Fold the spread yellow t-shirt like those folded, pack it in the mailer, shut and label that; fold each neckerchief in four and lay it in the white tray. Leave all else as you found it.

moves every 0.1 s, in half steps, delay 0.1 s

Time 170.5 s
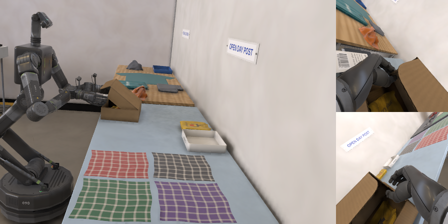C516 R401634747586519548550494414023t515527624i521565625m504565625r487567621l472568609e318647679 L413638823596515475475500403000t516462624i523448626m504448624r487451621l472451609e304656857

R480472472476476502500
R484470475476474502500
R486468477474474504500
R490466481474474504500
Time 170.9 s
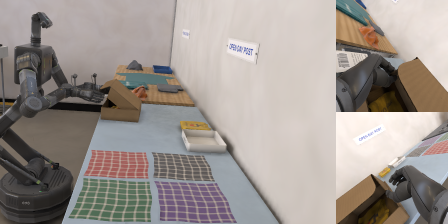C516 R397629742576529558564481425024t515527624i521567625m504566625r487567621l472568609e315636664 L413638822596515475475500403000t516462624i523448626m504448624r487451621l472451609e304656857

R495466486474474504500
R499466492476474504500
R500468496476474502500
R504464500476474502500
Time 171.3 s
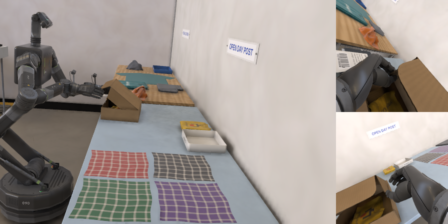C516 R396623739564542564576471442024t515527624i521567625m504566625r487567621l472568609e314621653 L413638822596515475475500403000t516462624i523448626m504448624r487451621l472451609e304656857

R506464504474474504500
R507460507474474504500
R507460507474472504500
R507460507476474504500
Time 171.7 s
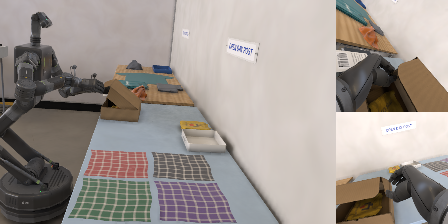C516 R396617740552554566586464463024t515527624i521567625m504566625r487567621l472568609e316609648 L413638822596515475475500403000t516462624i523448626m504448624r487451621l472451609e304656857

R509460509476474504500
R511462511474474502500
R513462513474472502500
R513464515474474504500
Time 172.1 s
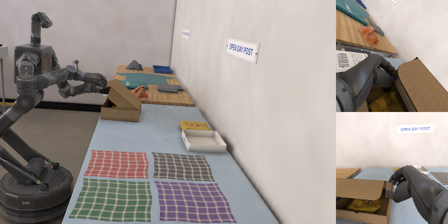C516 R398609741539567564591461486024t515527624i521567625m504566625r487567621l472568609e318600646 L413638822596515475475500403000t516462624i523448626m504448624r487451621l472451609e304656857

R513466517476474504500
R513470517474474504500
R513472517474474504500e539474515
R512478519474472504500
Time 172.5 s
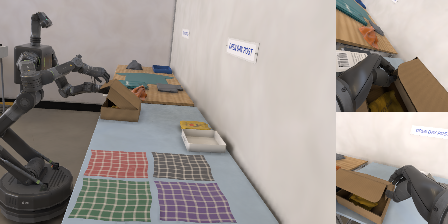C516 R400604744526578557592463509024t515527624i521567625m504566625r487567621l472568609e324595648 L413638822596515475475500403000t516462624i523448626m504448624r487451621l472451609e304656857

R514482519474472502500
R516490521474474502500
R518492526476474502500
R521496536476474504500
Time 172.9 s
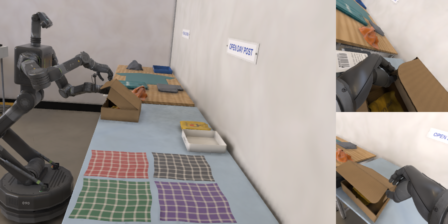C516 R403601747515588546589468532024t515527624i521567625m504566625r487567621l472568609e333592653 L413638822596515475475500403000t516462624i523448626m504448624r487451621l472451609e304656857

R528496545474474504500
R533498555474474502500
R539498564474474502500
R542500568474474502500
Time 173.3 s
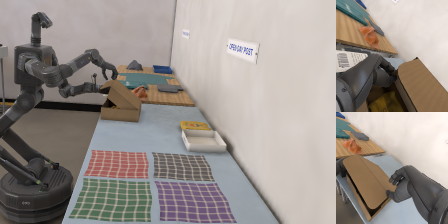C516 R408601756506595531582477553024t515527624i521567625m504566625r487567621l472568609e346590663 L413638822596515475475500403000t516462624i523448626m504448624r487451621l472451609e304656857

R544498570474474502500
R542500568476474502500
R539502564476474502500
R536504553474476502500
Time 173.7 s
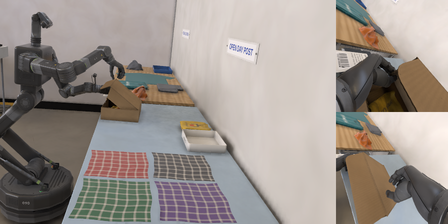C516 R417602769500599515571490570024t515527624i521567625m504566625r487567621l472568609e359585681 L413638822596515475475500403000t516463624i523449626m504448624r487451621l472451609e304656857

R530504543474476502500
R522508528480480502500
R513516515486484501500
R508536505492490499500e505504514
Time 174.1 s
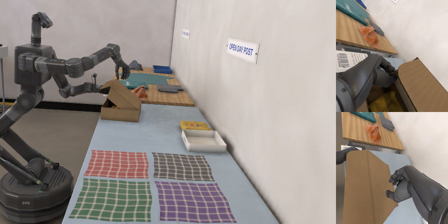C516 R422604776497600498559503581024t515527624i521567625m504566625r487567621l472568609e366581698 L413638823596515475475500403000t516463624i522449626m504448624r487451621l472451609e304656857

R506556501496496500500
R504560498
R500548500
R498526500 Lt501488496r500501500
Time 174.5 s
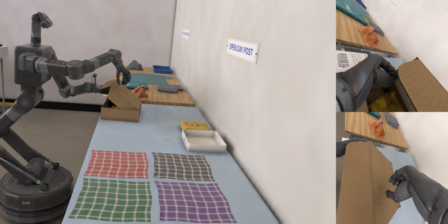C516 R424614776497600495556506583024t515527624i521567625m504566625r487567621l472568609e366584699 L413638823596515475475500403000t516463624i522449626m504448624r487451621l472451609e304656857

hold
hold
hold
R500504500 L498498502t501493498i498507497
R500512500 L498498504t500499500i500501500
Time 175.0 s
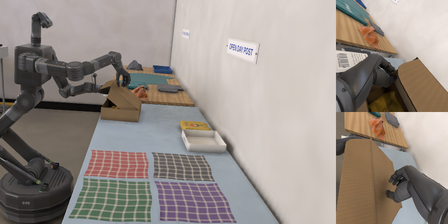C516 R424616776497600496556505583024t515527624i521567625m504566625r487567621l472568609e366586699 L413638823596515475475500403000t515463624i522449626m504448624r487452621l472451609e304656857

R500518498 L497498506t500501500i500499500m500499500r500499500l500499500
R500516500 Lt500501500i501498500m500498500r500498500l500498500
R500512500 Lt500501500i500497500m500497500r500497500l500497500
R498510500 L498496502t500501499i501492501m500497500r500496500l500497500
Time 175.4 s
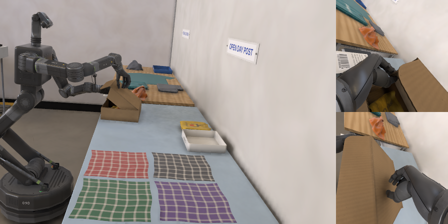C516 R424619776497600496556505582023t515528624i521567625m504566625r487567621l472568609e366587699 L413638823596516475475500403003t515466625i522449626m504447624r487451621l472450609e304656858

R498508500 Lt500507499i501486500m500491501r500492500l500491500
Rt501499501 Lt500510499i500483499m500489501r500487500l500484500
Li499487499r500490500
Lt500501500i499495499r500491501l500492500
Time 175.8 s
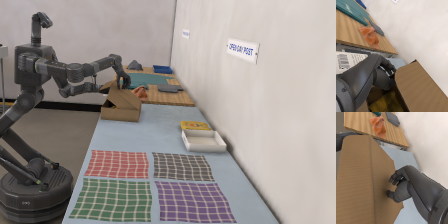C516 R424621776497600496556505583023t515528624i521567625m504566625r487567621l472568609e366588699 L412638823596515475475500403019t515472624i523438626m504438625r487442621l472440609e304656858

Li499500500
hold
Rt501498500 L490496501r500499500e499498508
L478494504t500499500e489500515
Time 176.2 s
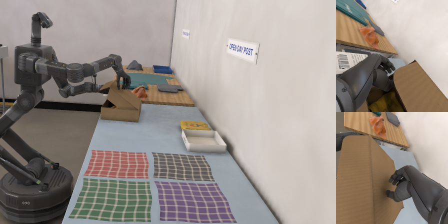C516 R424621776497600496556505583023t515528625i521567625m504566625r487567621l472568609e366588699 L412638823596515475475500403025t515474624i521433625m504434625r487434622l472432609e304656858

L459492511e474502522
L443490515502500500500e462502527
R496498500 L432488516506502499500e453500536
R496498500 L430486516510504499500t500499500e452496540
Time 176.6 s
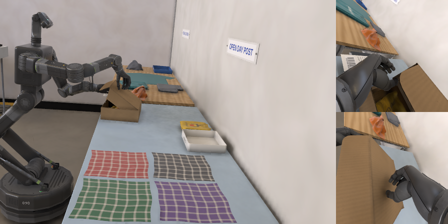C516 R424621776497600496556505583024t516527624i521567625m504566625r487567621l472568609e366588699 L406637825596516475475500403025t515474624i521433626m504434625r487433622l472432609e299656862

R496500500t499500500 L433484512514506501500e456492540
L441480507518508502500e465488539
R496502500 L448478500524510502500e473484540
R496504500 L452478496528512500500e478480542
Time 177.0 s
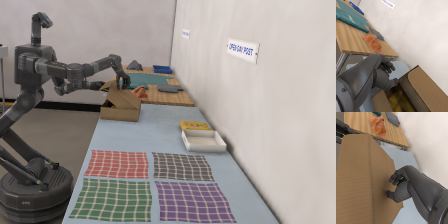C516 R424621776497600496556505583024t515527624i521567625m504566625r487567621l472568609e366588698 L392634827594519473471509405024t515473624i521433626m504434625r487433622l472432609e290654870

R494506499t501500500 L456474494532514501500e484474545
R494506499 L460474495534514501500e488472545
R494504499t501501500 L466474493534514503500
R494506499 L470476493534514503500
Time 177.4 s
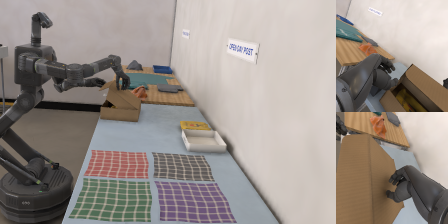C516 R423622776497600496556505582024t514527624i521567625m504566625r487567621l472568609e366589698 L384630826592526470463528412024t515473624i521433626m504434625r487433622l472432609e287650878

R494506498 L481478492534514503500
R494506499 L489482491534514501500
R496504500 L495484488534514501500
R496506500 L498486482534516503500e520472526
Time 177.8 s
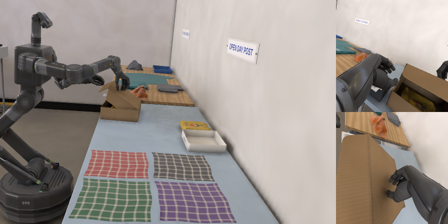C516 R423623776497600495556505582023t514528624i521567625m504566625r487567621l472568609e366590697 L379626825588536468454547424024t515473624i521433626m504434625r487433622l472432609e287644885

R496506500 L498486476534516503500e524476520
R496506500t502499501 L498486472536514501500e527480512
R496504498 L499488466534514501500e530488503
R494504497 L499488464534514503500
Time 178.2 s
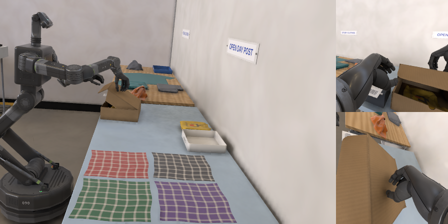C516 R422625776497600495556506583024t515528624i521567625m504566625r487567621l472568609e365590697 L379624821584545469446562443024t515473624i521433626m504434625r487433622l472432609e291640889

R494506497 L499490460534516503500
R494504499 L500490458534514503500
R496504500 L502492458534514503500
R494504499 L502494458534514503500
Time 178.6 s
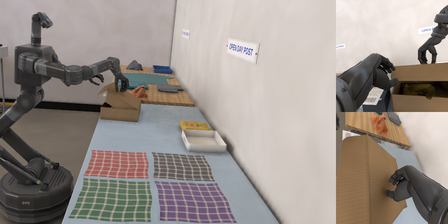C516 R422626776497600495556505583023t515528625i521567625m504566625r487567621l472568609e365591696 L380623813580554473440571464024t515473624i521433626m504434625r487433622l472432609e298639888

R494506499 L506494456534516501500
R494508499 L514496457534516501500e553484486
R494508499t501498499 L526496454534514503500e562480481
R494510497 L538498453534514503500e566478474
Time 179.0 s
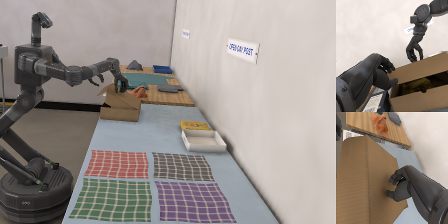C516 R421627776497600496556505583024t515527625i521567625m504566625r487567621l472568609e365592696 L381622805576561479436576488024t515473624i521433626m504434625r487433622l472432609e307637885

R494508497 L540498455530512503500
R492508499 L531498466524510502500
R494502499 L518498477514506501500
Rt499499501
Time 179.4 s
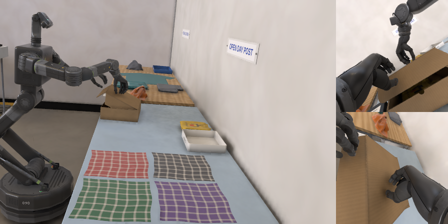C516 R420629776497600496556505582024t516527624i521567625m504566625r487567621l472568609e365593695 L389623797573567486434575509024t515473624i521433626m504434625r487433622l472432609e319634880

L500498498
hold
R498500500
L498498498t500498500i500503500m500502500r500503500l501503500
Rt500498501 L497498490t500496500i500505500m500504500r500505500l501505500
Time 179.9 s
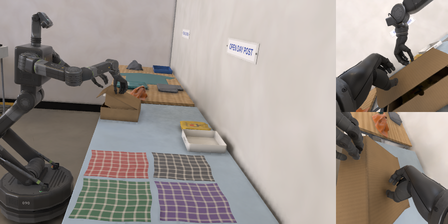C516 R420629776497600496556505583023t515528624i521567625m504566625r487567621l472568609e365593695 L390623796573567487434574512024t515473624i521433626m504434625r487433622l472432609e320633879

L496500482t500496500i500506500r500505500l500505500
L494500471500500498500t500496500i500506500m500504500r500506500l500505500
L493502465t500496500i500506499m500504500r500505500l500505500
Rt500498500 L493502461500502498500t500496500i500504499m500504500
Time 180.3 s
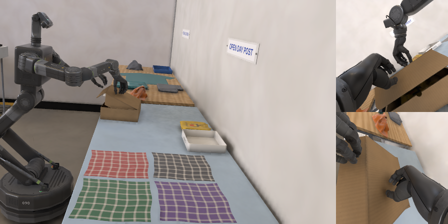C516 R420629776497600496556505582024t515528625i521567625m504566625r487567621l472568609e365593695 L390623793573567487434575512014t515468624i521440626m504438625r487439622l472438609e322635876

L495504465t500496500i500502500m500504500e514510471
L497506470500500498500t500499499m500499500e512508473
L496506474t500494498i500504499m500501499
L496506476t499500500i500501500m500500501
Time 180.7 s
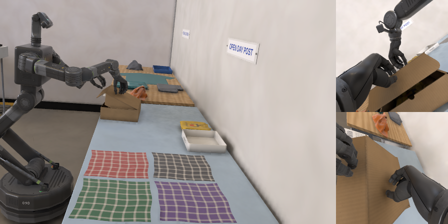C516 R420629776497600496556505582024t515527625i521567625m504566625r487567621l472568609e365593695 L389624786574566487435575512006t515464624i521444625m504443625r487443622l472441609e325637869

R498498500 L498508480500500498500t500496499i500502499m500502500
L498510482t501492497i499503498m500503499
L499512486t501488496i499505498m500503498
Rt499498500 L499510490498500498500t501491497
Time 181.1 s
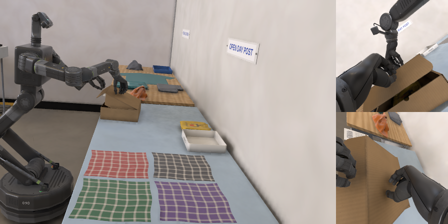C516 R420629776497600496556505582024t515527625i521567625m504566625r487567621l472568609e365593695 L389626782575565487436576512000t515459622i521447624m504444625r487443622l472441609e325639865

L499510494t500501501i500500501m500499501
L502514496t500505502i501500500m500498501
L508518499t500505502i501499500m500498501
Rt501500500 L506520499t500504502i500498501m500499501
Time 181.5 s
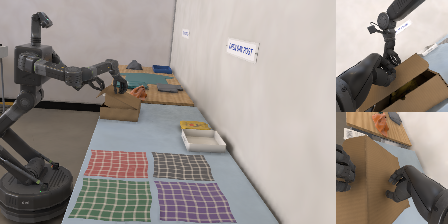C516 R420629776497600496556505582025t514526624i521567625m504566625r487567621l472568609e365593695 L390629780575564486437577512000t515458623i521446625m504444624r487443622l472441609e324641864

L500520496i500498501
Rt501501500 L495524494t500503501e494504499
L493524491t500503501
L493524493
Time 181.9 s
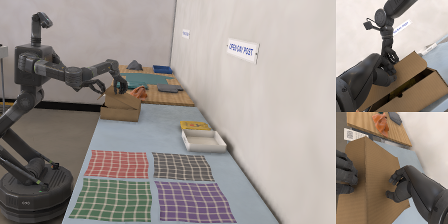C516 R420629776497600496556505583025t515526625i521567625m504566625r487567621l472568609e364593695 L390633779575564486437577512003t515462624i521444626m504444625r487443622l472441609e323642864

Rt500501500 L495524494t500501500
L504520496t500499500
L514516497
L518514498
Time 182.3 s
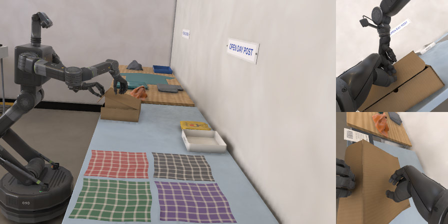C516 R420630776497600496556505582024t515527624i521567625m504566625r487567621l472568609e364593695 L390638778575564486437577512004t515463625i521444626m504444625r487443622l472441609e321644863

L516514495
L515510489
L513508483
L510506481m500499501
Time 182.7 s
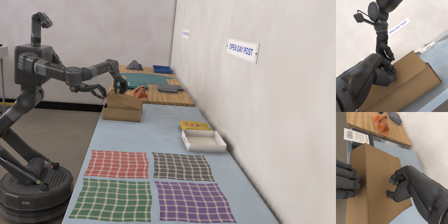C516 R420630776497600496556505582024t515527624i521567625m504566625r487567621l472568609e364593695 L393641777575564486437576512003t515462625i521444626m504444625r487443622l472441609e321644862

L505504484
Lm500499501
hold
hold
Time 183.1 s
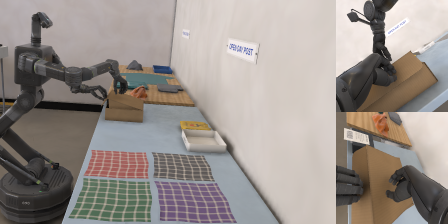C516 R420630776497600496556505583024t515527624i521567625m504566625r487567621l472568609e364593695 L395642774575564486437576512004t515463625i521444626m504444625r487443622l472441609e322645859

R510496495502504498500t500497500i500503500m500504500r500503500l500504500
R527494486504506494500t500491500i500508500m500509500r500509500l500509500
R544492476509510493500t500488500i500512500m500512500r500512500l501511500 L500498500
R553492470511512493500m500509500l501509500
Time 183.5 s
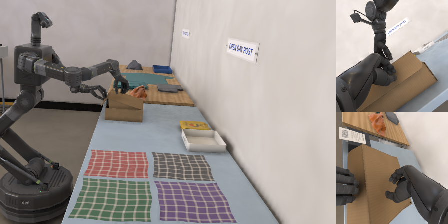C516 R424629774499600498559502581036t515522625i521572625m504572625r487573622l472575609e364593695 L395642774575564486437576512004t515463625i521444626m504444626r487443622l472441609e322645859

R557496465511514493500t500495500r500505500l500505500
R557498463509514491500 L498498500m500499500
R558502459507514491500e499500494
R558506457507514493500
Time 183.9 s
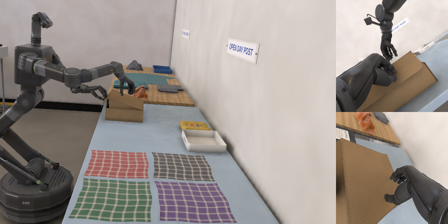C516 R436629768504600505566494575049t515515625i521579625m504579625r487580622l472582609e364595694 L395642774575564486437577512004t515463625i521444626m504444625r487443622l472441609e322645859

R558510453505514492500
R556516453505512492500
R554520450505512492500
R554524452507514493500
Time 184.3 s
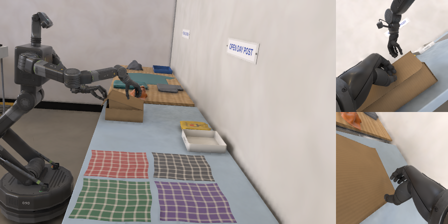C516 R448631759509599508572488569049t515515625i521579625m504579625r487580622l472582609e364595693 L395642774575564486437576512004t515463625i521444626m504444625r487443622l472441609e322645859

R550526458507514493500 Lm499499500
R545530464504514494500
R542530473505512492500
R538534481505512492500
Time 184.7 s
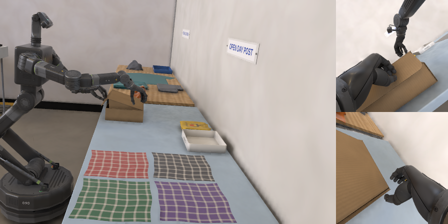C516 R458637750514598511577482561049t515515625i521579625m504579625r487580622l472582609e364599696 L395642774575564486437576512004t515463625i521444626m503443625r487443622l472441609e322645859

R533544491
R528552496
R518562502 Lm501500501
R508564501
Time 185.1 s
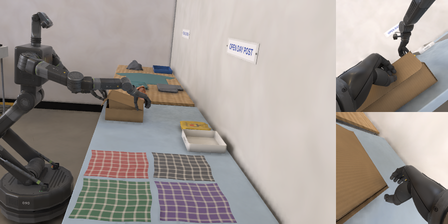C516 R465647749517598512579479557049t515515625i521579625m504579625r487580622l472582609e365602703 L395642774575564486437577512004t515463625i521444626m503443625r487443622l472441609e322645859

R498552500
R492534499
R492516499
R496504500
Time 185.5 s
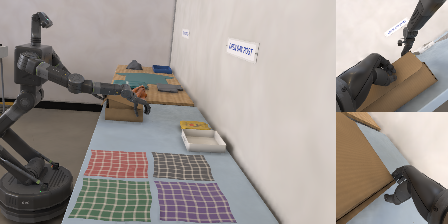C516 R465657749517598512579479557049t515515625i521579625m504579625r487580622l472582609e365606708 L395642774575564486437577512004t515463625i521444626m504444626r487443622l472441609e322645859

Lm500499500
hold
hold
L496490496500502500500e510492501
L493480491500504500500
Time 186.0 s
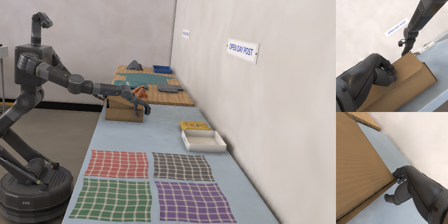C516 R465658748517598512579479557049t515515625i521579625m504579625r487580622l472582609e365607708 L395642774575564486437577512004t515463625i521444626m504443625r487443622l472441609e322645859

L493472483500506500500
L494470477500506500500m500501500
L496470472500508500500
L501474468500508500500
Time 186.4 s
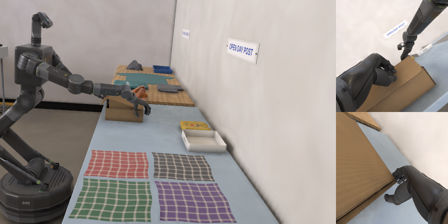C516 R465657749517598512579479557049t515515625i521579625m504579625r487580622l472582609e365607708 L394638771575565484437576514004t515463625i521444626m504443626r487443622l472441609e325643858

L505480464500508500500
L507484460500506498500
L507488466500506498500e520490476
L504492474
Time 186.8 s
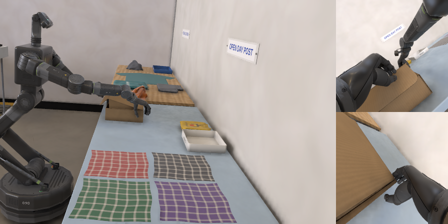C516 R465657748517598512579479557049t515515625i521579625m504579625r487580622l472582609e365607708 L395634763574564480438576517004t515463625i521444626m504444625r487443622l472441609e329642853

L503496488500502500500
hold
hold
hold
